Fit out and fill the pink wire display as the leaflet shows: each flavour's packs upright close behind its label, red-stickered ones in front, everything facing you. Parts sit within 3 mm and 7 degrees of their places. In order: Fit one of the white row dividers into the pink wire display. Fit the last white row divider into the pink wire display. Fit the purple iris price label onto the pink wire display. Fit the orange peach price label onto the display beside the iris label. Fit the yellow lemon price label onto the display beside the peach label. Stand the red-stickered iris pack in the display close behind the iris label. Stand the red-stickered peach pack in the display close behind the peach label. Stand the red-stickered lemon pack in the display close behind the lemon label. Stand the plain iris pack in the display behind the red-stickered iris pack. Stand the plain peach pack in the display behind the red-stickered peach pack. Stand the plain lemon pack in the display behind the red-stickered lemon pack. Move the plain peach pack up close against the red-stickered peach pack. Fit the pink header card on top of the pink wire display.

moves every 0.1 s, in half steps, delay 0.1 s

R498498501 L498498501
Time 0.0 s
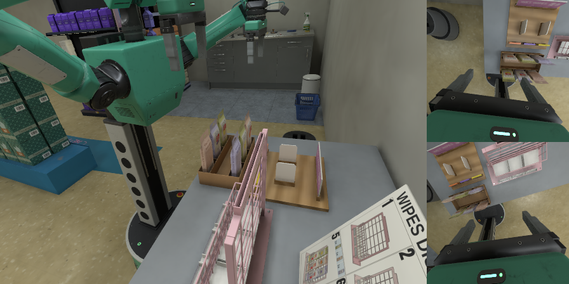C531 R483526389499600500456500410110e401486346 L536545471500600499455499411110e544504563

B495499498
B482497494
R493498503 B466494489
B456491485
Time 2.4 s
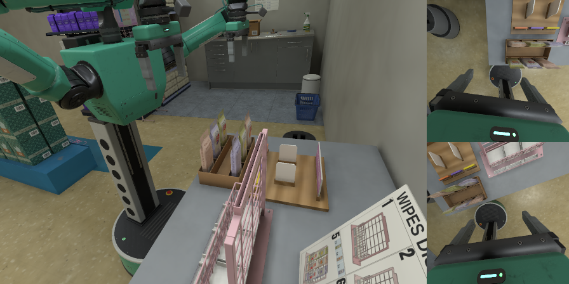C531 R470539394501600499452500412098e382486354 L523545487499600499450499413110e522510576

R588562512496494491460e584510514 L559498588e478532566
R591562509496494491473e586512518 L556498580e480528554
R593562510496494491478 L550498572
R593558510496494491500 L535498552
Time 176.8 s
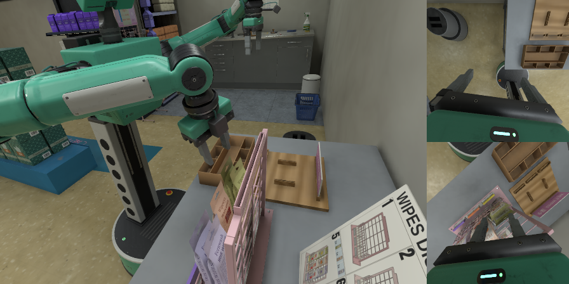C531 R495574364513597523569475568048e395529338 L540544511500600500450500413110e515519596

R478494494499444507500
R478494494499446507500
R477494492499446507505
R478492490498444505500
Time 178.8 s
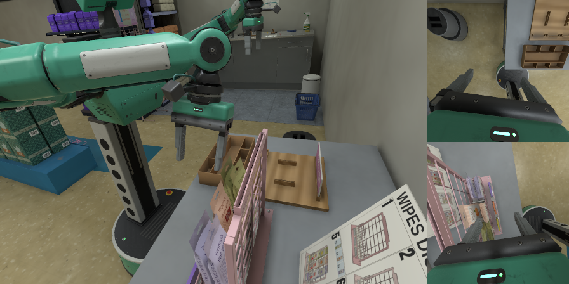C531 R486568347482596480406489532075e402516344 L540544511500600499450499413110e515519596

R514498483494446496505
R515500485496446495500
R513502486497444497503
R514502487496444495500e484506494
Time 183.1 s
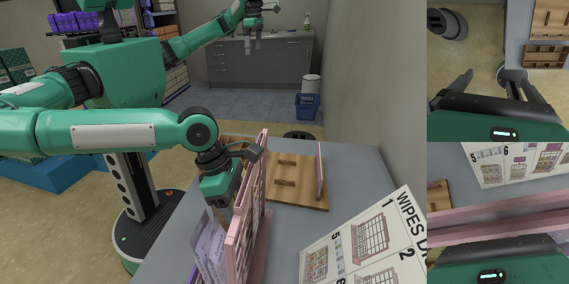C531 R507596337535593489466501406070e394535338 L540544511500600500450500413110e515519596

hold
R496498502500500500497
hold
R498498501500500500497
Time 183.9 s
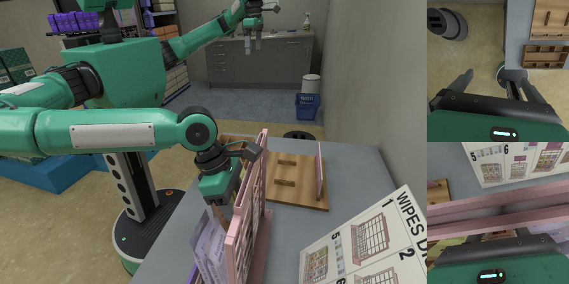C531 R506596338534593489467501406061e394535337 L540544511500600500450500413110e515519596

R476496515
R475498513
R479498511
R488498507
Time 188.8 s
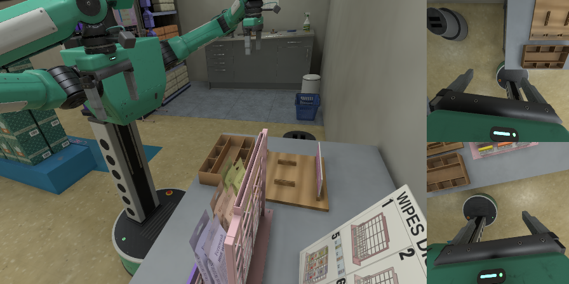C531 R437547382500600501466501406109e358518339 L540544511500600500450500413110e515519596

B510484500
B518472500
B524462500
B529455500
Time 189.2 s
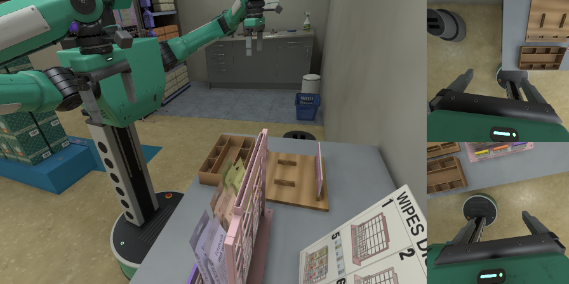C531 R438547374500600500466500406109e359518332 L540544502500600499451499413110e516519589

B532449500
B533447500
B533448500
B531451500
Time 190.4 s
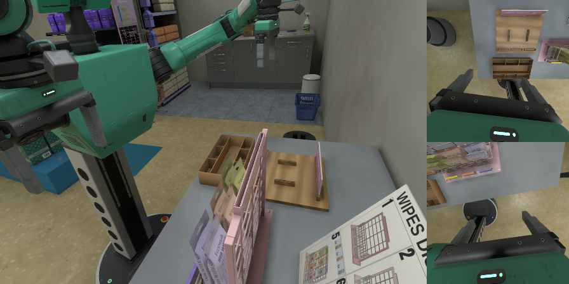C531 R440547324500600501466501406109e361518280 L542544452500600499451500413110e518519538

hold
hold
hold
hold
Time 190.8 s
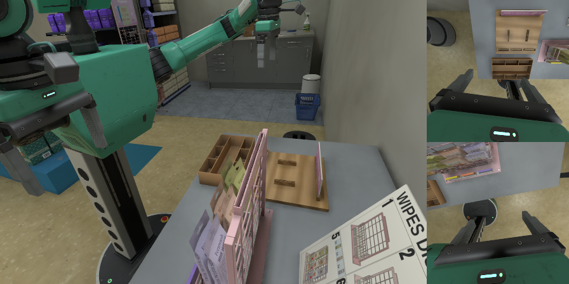C531 R440547323500600501466501406109e361518280 L542544451500600500450500413110e518519537

hold
hold
L503508492500498500494
L510518483500496500479
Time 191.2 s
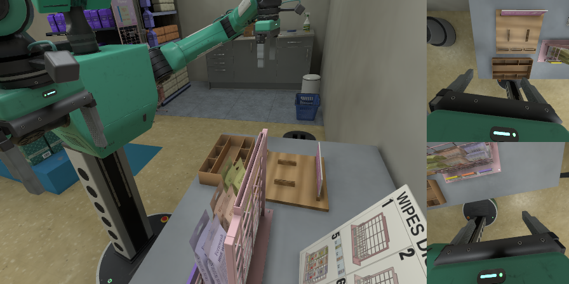C531 R440547323500600501466501406109e361518280 L542544452500600499451499413110e518519537

L519530472500488500500
L525538463500478500488
L527540460500470500500
L525538463499466498489
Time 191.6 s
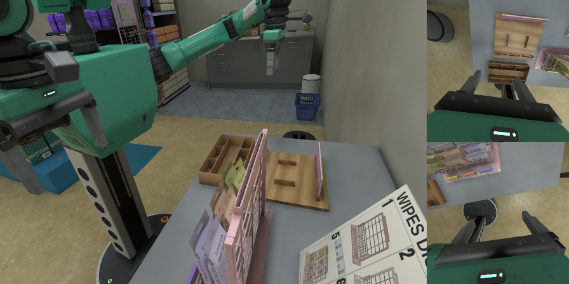C531 R440547323500600501466501406109e361518280 L547552445499600500461500408077e521520533

L523534466499464498500
L523532466499462498488
L522530465500462500500e515496465
L524530466500462500489e515494463
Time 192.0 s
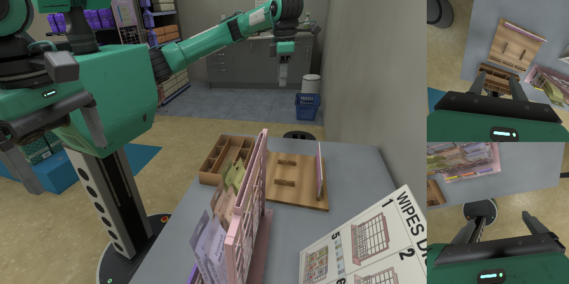C531 R440547323500600501466501406109e361518280 L552559437500600500488500401054e525520526

L526530465499462498500
L524530464499464498488
L524530466500464500500
L526528465500464500495
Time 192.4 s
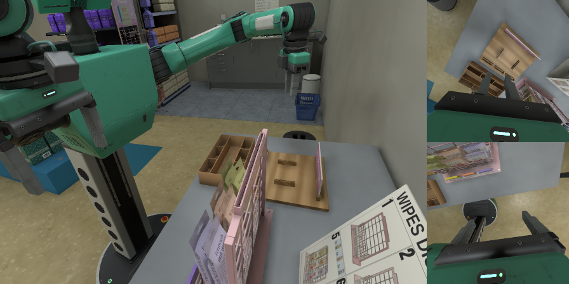C531 R440547323500600501466501406109e361518280 L558566429500600500515500401031e528520518

L525528463499462498500
L525528463499462498500
L526528465499464498500
L528526464499464498500
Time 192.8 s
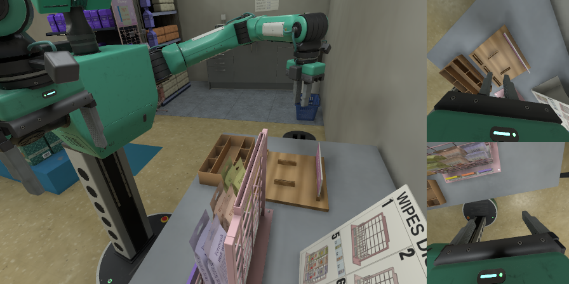C531 R440547323500600501466501406109e361518280 L564573421500600500543500410026e531521510

L528524464500462500500
L526526465500462500500e511502450
L526528465499464498500
L526528465499464498500
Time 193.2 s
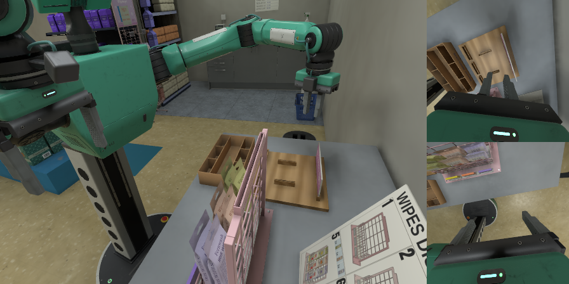C531 R440547323500600501466501406109e361518280 L570579413500600500566501425026e533523500

L525532467500462500500
L525536472500462500500
L520542476499464498500
L516548482499464498500
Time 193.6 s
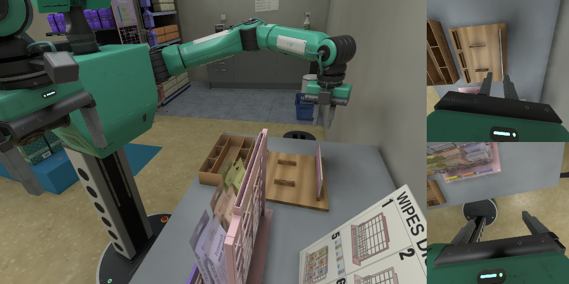C531 R440547323500600501466501406109e361518280 L576587406499600501584501446026e535525491

L512558488499468498500
L508564492499476498500
L503554497500486500500
L501536502
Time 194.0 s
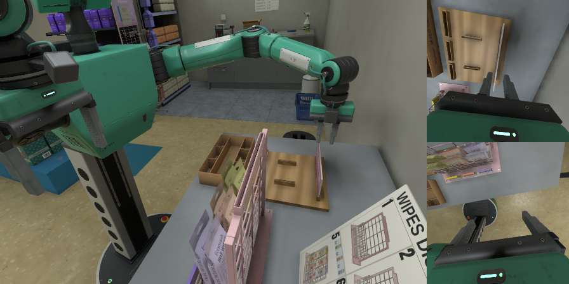C531 R440547323500600501466501406109e361518280 L578600403500600500594500465026e536531486

L499516503
hold
hold
hold
hold
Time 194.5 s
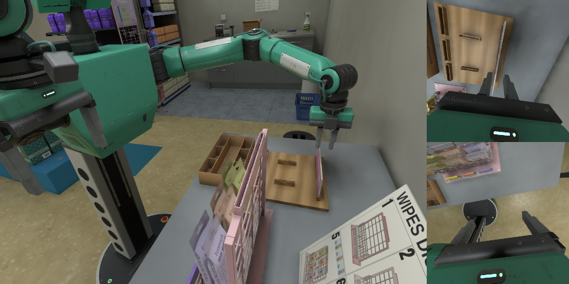C531 R440547323500600501466501406109e361518280 L579603403500600500594501466026e536533485

hold
L500498504
L501498506
hold
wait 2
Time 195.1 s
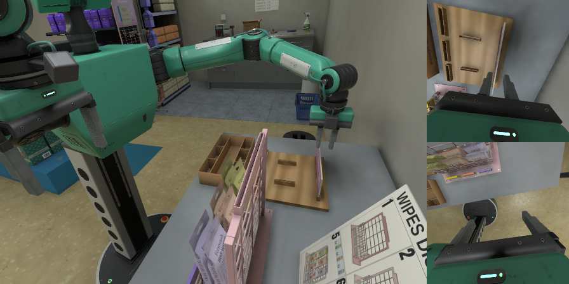C531 R440547323500600501466501406109e361518280 L579603403500600500594501466026e536533486

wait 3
L498508501
L496520500
L494540501497498499500
L493556499e502520490
L496564500e503528486
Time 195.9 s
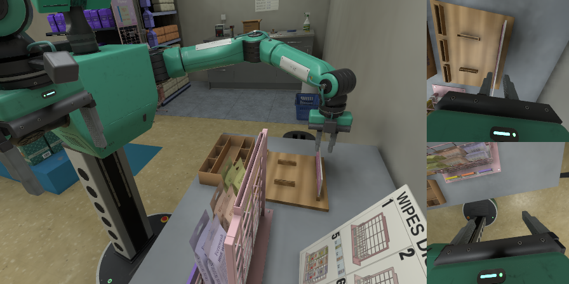C531 R440547323500600501466501406109e361518280 L578608403500600500594500466026e537536485

L497558499e502528484
L496546502e502524488
L498526501e501516491
L498510501e501514493
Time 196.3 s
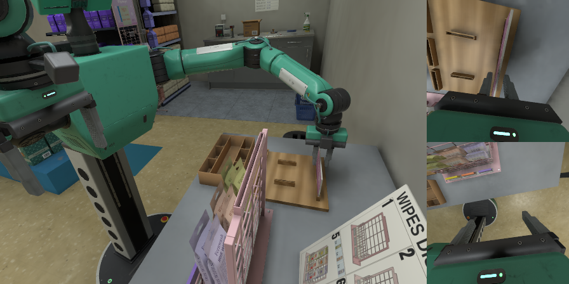C531 R440547323500600501466501406109e361519280 L578621402500600499594500467026e537540484

Le500510496
hold
L499500503500500500474
hold
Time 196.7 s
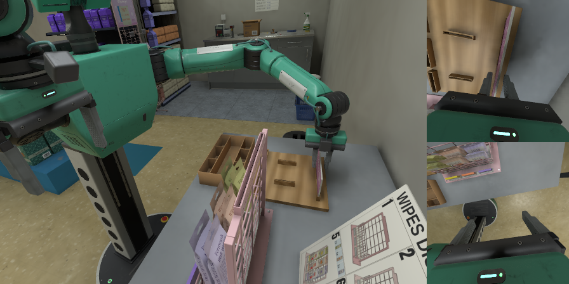C531 R440547323500600501466501406109e360518280 L578622402500600499594500467026e537542484

L498498501
hold
hold
hold
L498484501
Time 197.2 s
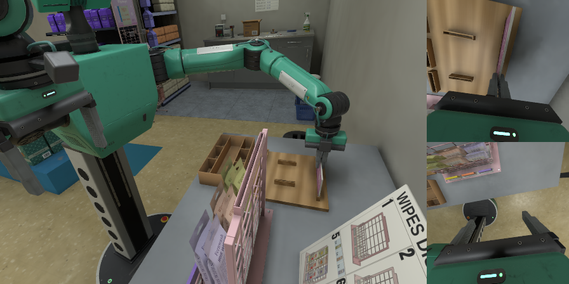C531 R440547323500600501466501406109e360518280 L578622402500600499594500467003e537542484

L498470501
L497456499
L494450496
L483444486
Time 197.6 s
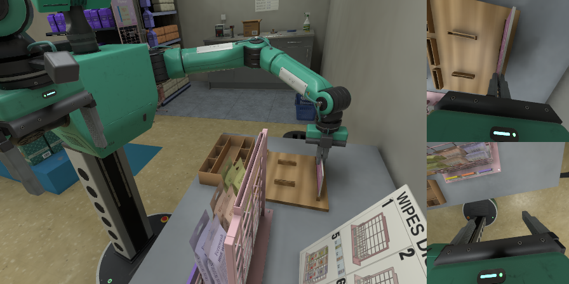C531 R440547323500600501466501406109e360518280 L578617402500600499594500467003e537539484

L470436471
L460428456
L453422446
L449422441e492460456
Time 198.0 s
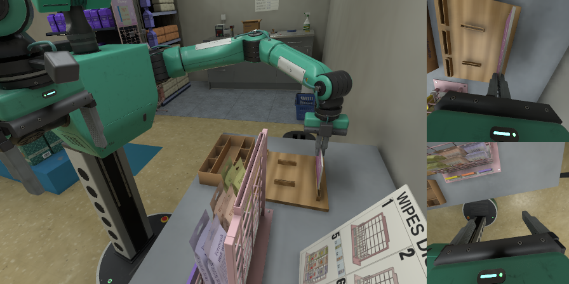C531 R440547323500600501466501406109e360518280 L572604396500600499594500467003e536533482

L446422440e489458450
L448424440e488462446
L447426438
L446428436
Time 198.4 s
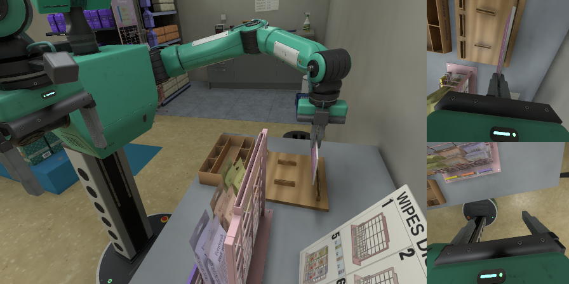C531 R440547323500600501466501406109e361518280 L561587383500600499594500467003e534524473

L444430435
L442432436
L442434436
L441434434499500498500
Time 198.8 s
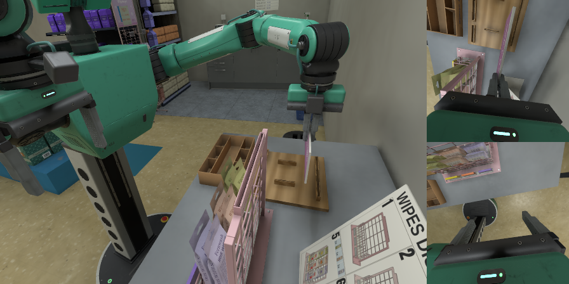C531 R440547323500600501466501406109e361518280 L549573368500600499594500467003e530517461

L437434435
L436436436
L436438438500500500500
L433440440e452470429
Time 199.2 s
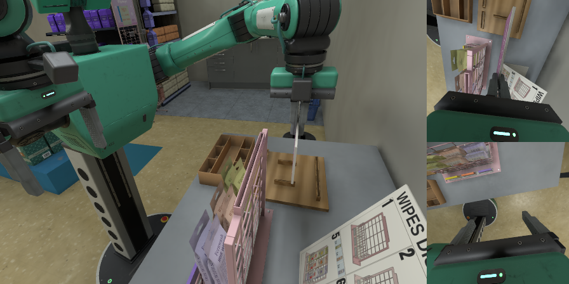C531 R440547323500600501466501406109e361518280 L536559354500600499594500467003e523510447

L431438440
L426440445
L425444447
L430454458
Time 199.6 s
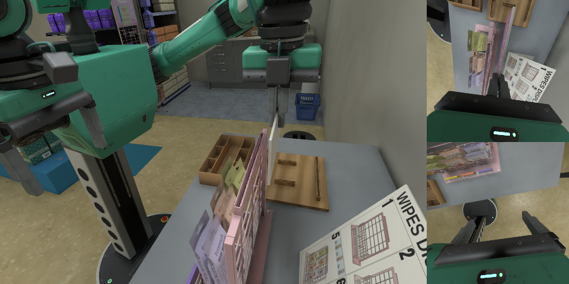C531 R440547323500600501466501406109e361518280 L521546340500600500594500467003e513504433

L441464469
L461484484
L481500495
hold
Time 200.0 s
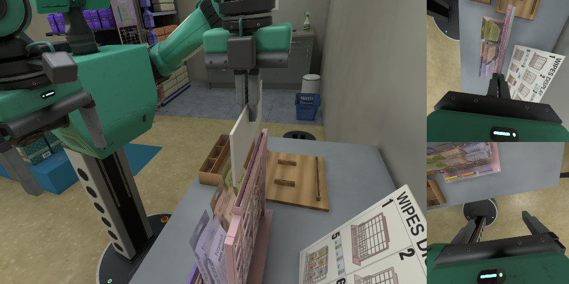C531 R440547323500600501466501406109e361518280 L509539333500600500594500467003e505500425

hold
hold
L497498503
hold
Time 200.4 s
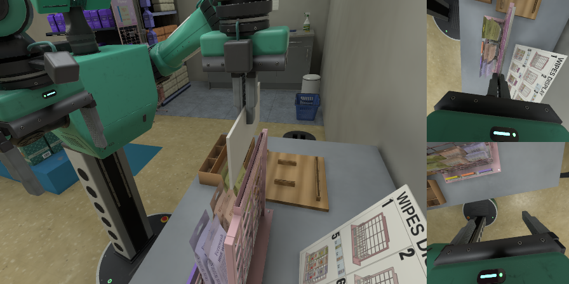C531 R440547323500600501466501406109e361518280 L508540332500600500594500467003e505501425

hold
hold
L498498505
L498498505
hold
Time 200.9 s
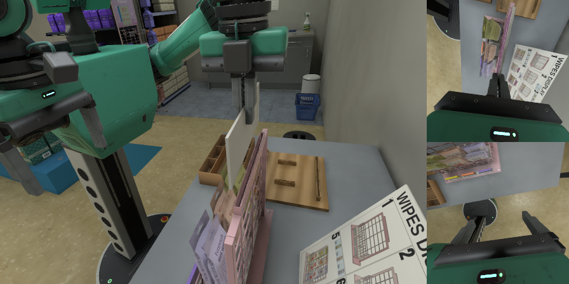C531 R440547323500600501466501406109e361518280 L508540332500600500594500467003e505501425

L500498504
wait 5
L503506503
L509514501
L510520498
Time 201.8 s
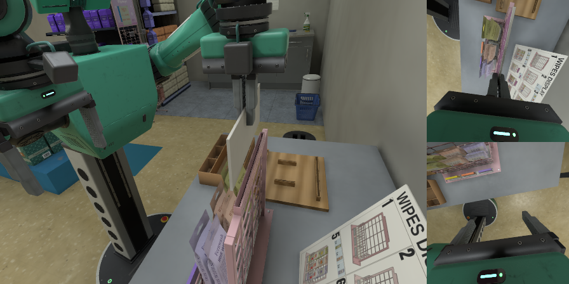C531 R440547323500600501466501406109e361518280 L509541332500600500594500467003e505501425

L506522499
L503522501
L502522504
L500520504
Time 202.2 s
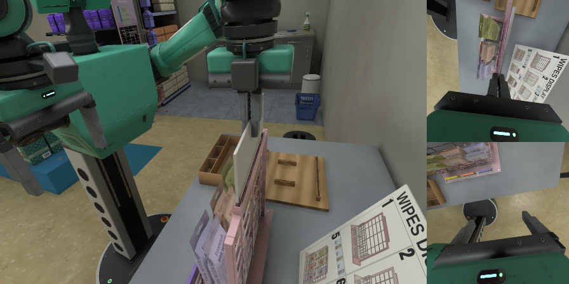C531 R440547323500600501466501406109e361518280 L510545331500600500594500467003e506504425

L498520505
L499518503
L499514503
L499508503
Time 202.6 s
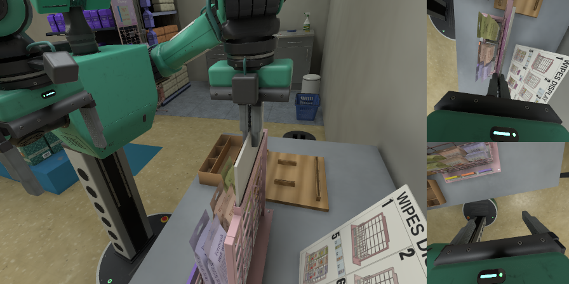C531 R440547323500600501466501406109e361518280 L510550331500600500594500467003e508506425

hold
hold
hold
L499498503500500500500
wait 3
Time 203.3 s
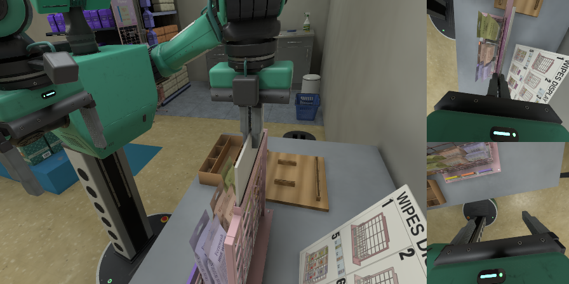C531 R440547323500600501466501406109e361518280 L510551331500600499594500467003e508506425

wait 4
L499498503500500500515
hold
hold
hold
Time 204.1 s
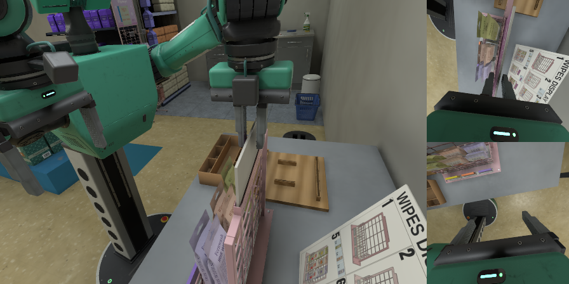C531 R440547323500600501466501406109e361518280 L510551331500600499594500467018e508506425

L500496504
L498486505
L497474503
L497462503
